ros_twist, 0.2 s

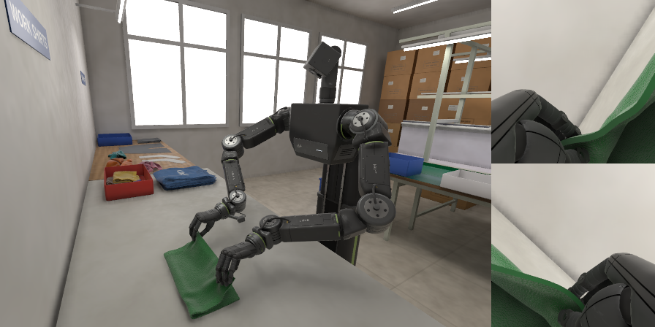R 612 -19 54, 54 4 -84, 84 6 54, 0, tips 15 38 102, 19 49 106, 3 45 104, -11 42 102, -23 44 92. L 615 216 54, 55 29 -79, -83 9 -55, 0, tips 14 -36 104, 18 -48 106, 3 -45 104, -11 -40 102, -24 -41 92. Base. Camera 842 714 514, -49 -84 -24, -87 49 3

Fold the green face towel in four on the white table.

right_twist: {linear: {x: -0.022, y: 0.000, z: -0.045}, angular: {x: 0.02, y: -0.14, z: 0.00}}
right_gripper: {position: 0.000}
right_thumb: {thumb_x: 0.000, thumb_y: 0.000, thumb_z: 0.000}
right_index: {index_x: 0.000, index_y: 0.000, index_z: 0.000}
right_middle: {middle_x: 0.000, middle_y: 0.000, middle_z: 0.000}
right_ring: {ring_x: 0.000, ring_y: 0.000, ring_z: 0.000}
right_little: {little_x: 0.000, little_y: 0.000, little_z: 0.000}
left_twist: {linear: {x: -0.020, y: -0.002, z: -0.047}, angular: {x: -0.05, y: -0.16, z: -0.01}}
left_gripper: {position: 0.000}
left_thumb: {thumb_x: 0.000, thumb_y: 0.000, thumb_z: 0.000}
left_index: {index_x: 0.000, index_y: 0.000, index_z: 0.000}
left_middle: {middle_x: 0.000, middle_y: 0.000, middle_z: 0.000}
left_ring: {ring_x: 0.000, ring_y: 0.000, ring_z: 0.000}
left_little: {little_x: 0.000, little_y: 0.000, little_z: 0.000}
cmd_vel: {linear: {x: 0.000, y: 0.000}, angular: {z: 0.00}}
